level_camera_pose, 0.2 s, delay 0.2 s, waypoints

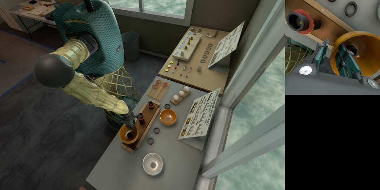R -179 980 463, 0 100 2, -26 2 -97, 31. Base. Camera 1144, -8 80 60, 100 10 0
R455745366500600502474502403031 B500500500

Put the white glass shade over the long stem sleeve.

R456732364500600502474502403031
